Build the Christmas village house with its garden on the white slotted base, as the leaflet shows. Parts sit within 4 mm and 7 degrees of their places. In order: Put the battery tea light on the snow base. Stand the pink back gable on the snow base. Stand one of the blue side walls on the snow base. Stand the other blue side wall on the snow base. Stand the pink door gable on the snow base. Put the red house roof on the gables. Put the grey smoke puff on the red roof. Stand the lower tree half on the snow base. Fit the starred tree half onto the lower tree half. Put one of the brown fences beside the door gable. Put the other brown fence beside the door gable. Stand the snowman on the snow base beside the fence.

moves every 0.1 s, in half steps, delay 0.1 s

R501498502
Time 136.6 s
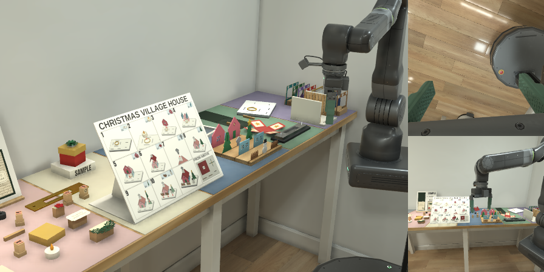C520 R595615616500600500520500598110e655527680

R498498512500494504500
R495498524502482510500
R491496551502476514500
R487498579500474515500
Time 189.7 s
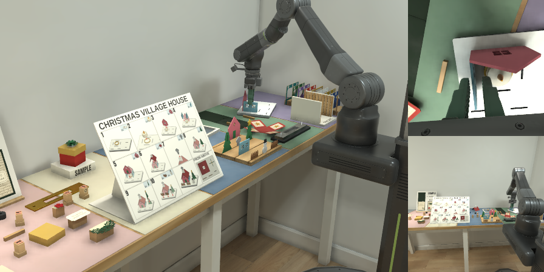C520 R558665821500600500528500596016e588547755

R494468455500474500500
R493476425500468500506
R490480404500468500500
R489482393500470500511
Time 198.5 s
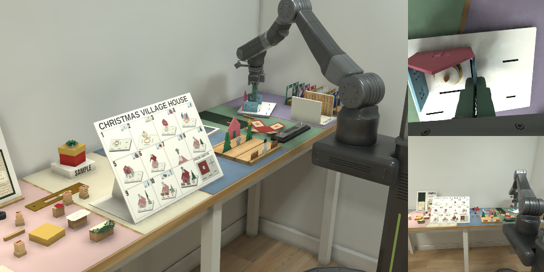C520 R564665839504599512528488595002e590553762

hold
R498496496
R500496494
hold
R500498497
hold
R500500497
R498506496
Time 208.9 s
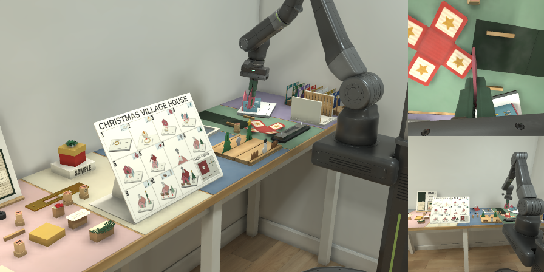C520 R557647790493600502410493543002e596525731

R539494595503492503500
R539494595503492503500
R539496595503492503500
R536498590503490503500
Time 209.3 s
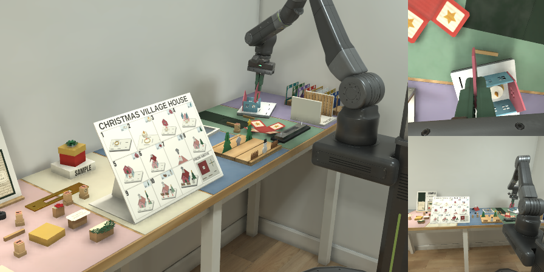C520 R565646809492600503408491538002e599528740

R531504574502490501500
R524516555502492501500
R515536537502494504500
R510554525502494504500
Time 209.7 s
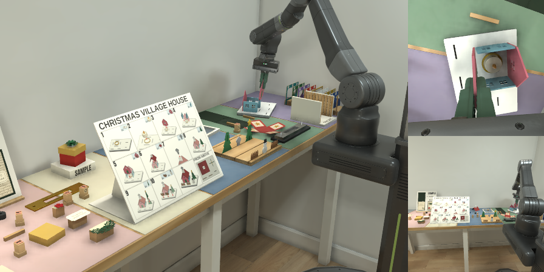C520 R571649824490599503406489531002e601535750

R506554511502494501500
R503542503
R500522497
hold
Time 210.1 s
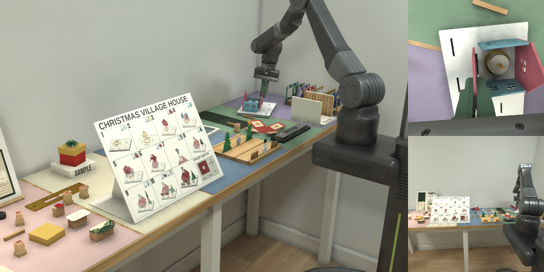C520 R572660827488599503405488528002e600541757

R500498497
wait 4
R498496496
hold
hold
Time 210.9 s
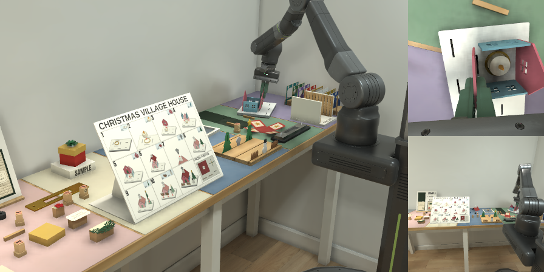C520 R572660827488599503405488528002e599542757

hold
R497508495
R494516495502500501500
R495512496
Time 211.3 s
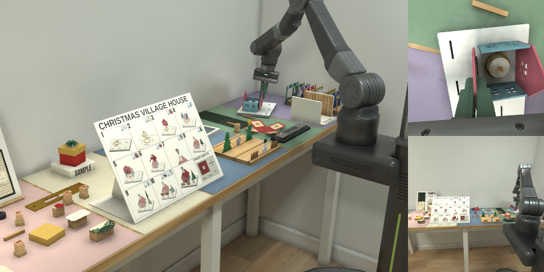C520 R571662827488599504405488528002e599542757

R500504497
R504500495501500498500
R507500495500500497500
R503502497497500492500
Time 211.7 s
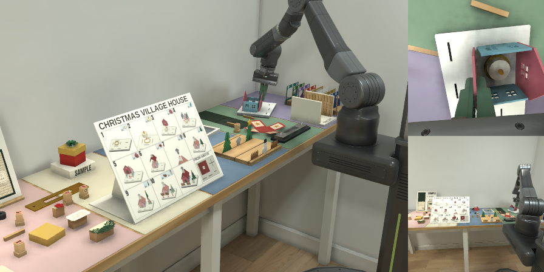C520 R571663826488599505405487528002e598543757

R496504499495500485500
R490508499496500483500
R489508501498500487500
R494504500498500493500
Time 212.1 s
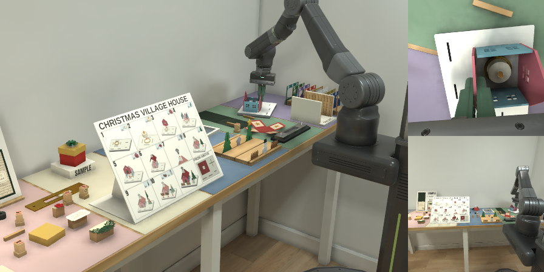C520 R570664827500600501404499528002e594547759

hold
R498500499
hold
R498500499502500501514
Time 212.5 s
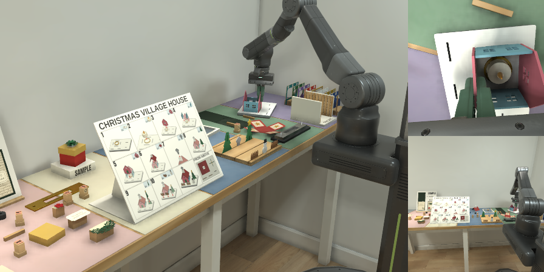C520 R569664827501600500404501528002e594547759

hold
hold
hold
hold
hold
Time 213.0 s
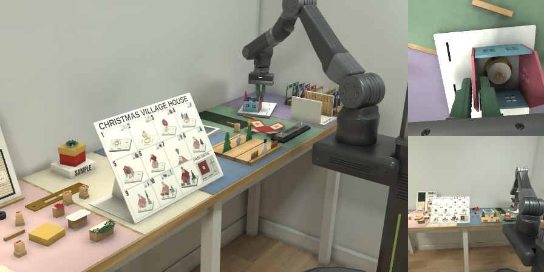C520 R569665827500600500404500528016e593547759

hold
hold
hold
hold
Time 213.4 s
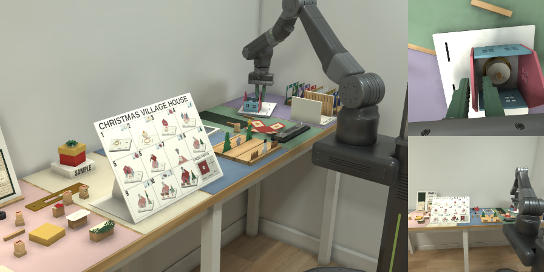C520 R569665827500600501404500528016e594547759

hold
hold
R500478497
R500454497
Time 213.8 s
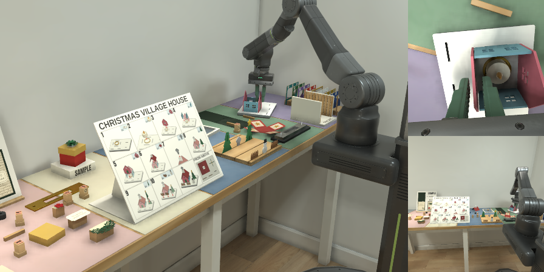C520 R569664827500600501404500528016e594546758

R500436497
R498434496500504500500
R486450485500516500500
R471474472500526500503
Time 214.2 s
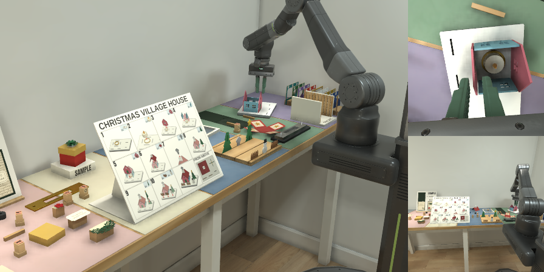C520 R569651827500600501405500531016e596540753

R448492453500530500500
R430500437500532500509
R421502426500530500500
R418502427500526500515
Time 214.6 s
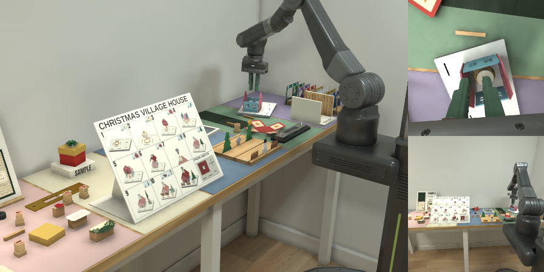C520 R558650818500600501413500550017e592538748

R418502427499522502500
R418502427499520502506
R420502428500520500500
R420502428500518500506
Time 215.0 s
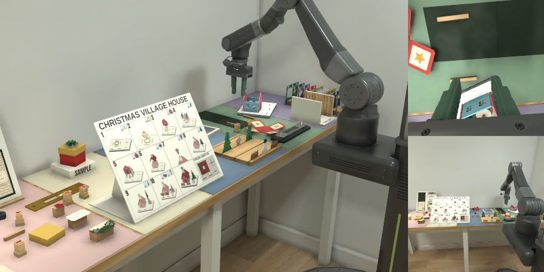C520 R540651802500600501424500564038e583538739

R418502427499518502500
R418502427499518502504
R420502428500518500500
R418500429500518500500
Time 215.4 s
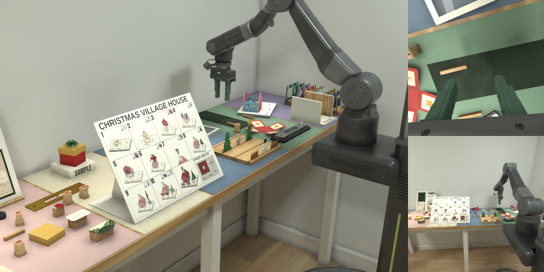C520 R519652784500600500435500576048e572540729

R420500428499516502500
R420502428499516502500
R420502428500518500500
R420502428500518500500
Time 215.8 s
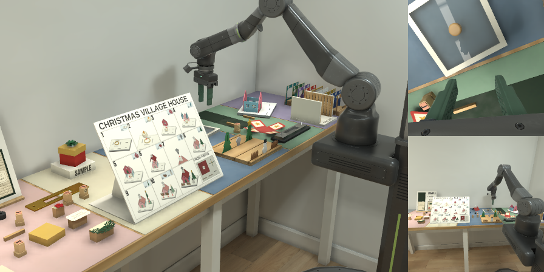C520 R503652770500600500444500583048e565543722

R420500428499518502500
R420502428499518502500
R420502431502520501500
R420502431502522501500
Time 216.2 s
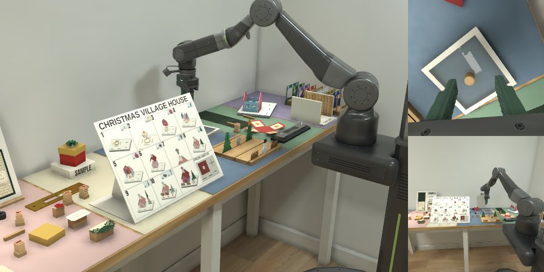C520 R482653752501600500458500591048e554553712

R420502428499522502500
R421502429499524502500
R424504432499528502500
R432504438499532502500
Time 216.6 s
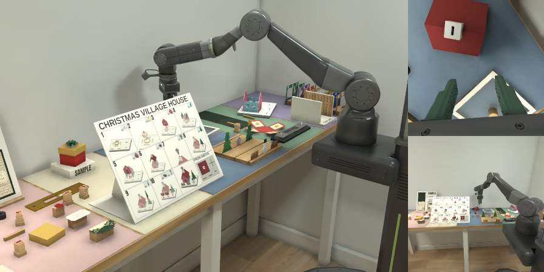C520 R464654736501600500476500597048e544566703

R453506459499530502500
R476508479499526502500
R494504492
R501500498502504501500
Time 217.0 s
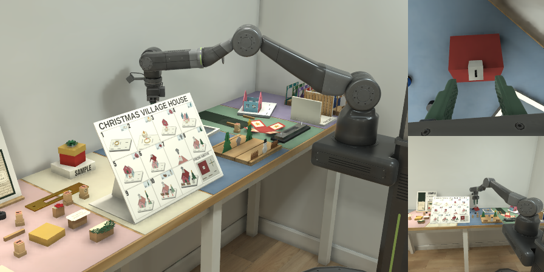C520 R455656728500600500496500600048e540574700

hold
R503498500
hold
hold
R504498501
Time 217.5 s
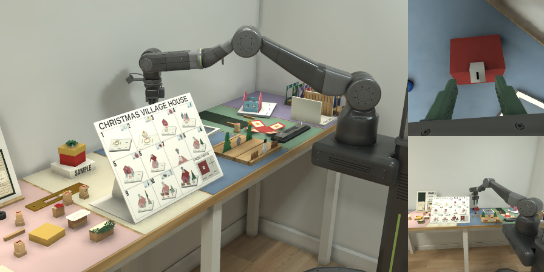C520 R455656728500600500497500600048e540574700

R505498504
hold
R504498501
hold
hold
